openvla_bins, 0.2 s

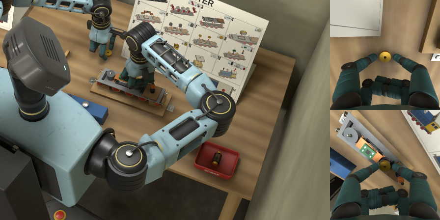R -78 -80 1666, -6 53 84, 93 -28 25, 27, tips 19 -20 131, 19 23 132, -19 -19 81, -19 12 104. L -208 -202 1827, -6 53 84, -36 78 -52, 32, tips 19 24 131, 19 -24 131, -19 19 81, -19 -12 104. Base. Camera 1459, 6 -54 -84

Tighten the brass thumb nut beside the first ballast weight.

132 123 128 132 84 60 62 128 128 128 128 128 128 128 128 128 128 128 128 128 128 128 128 128 128 73 128 128 128 128 128 128 128 128 128 128 128 128 128 128 128
